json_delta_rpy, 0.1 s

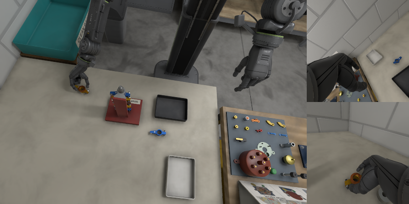R 489 -582 34, 46 22 -86, 43 -90 0, 25, tips 12 13 104, 13 65 105, 5 37 62, -8 34 55, -18 33 50. L 544 1 360, 0 0 -100, -100 0 0, 26, tips 12 -13 105, 13 -65 105, 5 -37 62, -9 -34 56, -18 -33 50. Base. Camera 823 -266 748, -40 5 -91, -11 99 11

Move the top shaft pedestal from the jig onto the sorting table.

{"right": {"position": {"x": 0.5, "y": 14.0, "z": 15.8}, "rotation": {"roll": 0.0, "pitch": 0.0, "yaw": 0.2}, "grip": 0.33, "thumb": {"thumb_x": -0.1, "thumb_y": -0.9, "thumb_z": 0.0}, "index": {"index_x": 0.0, "index_y": 1.3, "index_z": 0.0}}}
